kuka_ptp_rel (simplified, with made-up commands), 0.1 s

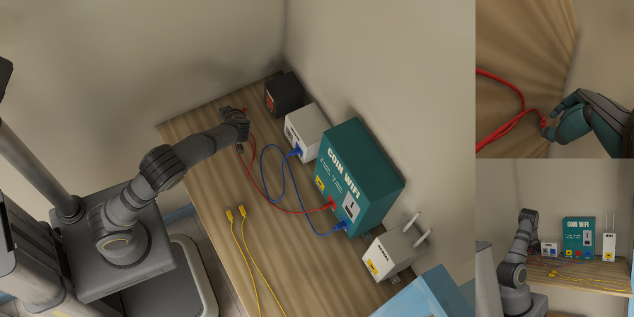R joints 3 36 26 100 53 35 -172, 510 264 867, 63 32 -71, -59 79 -18, 11, tips 12 23 105, 13 56 105, 5 37 62. Torso joints 494. Base. Camera 251 -518 2254, 13 41 -90, 93 -37 -4

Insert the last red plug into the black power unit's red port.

PTP_REL {A1 1.10, A2 0.68, A3 1.40, A4 -0.12, A5 -1.20, A6 -0.63, A7 0.50}
GRIP(12.0)
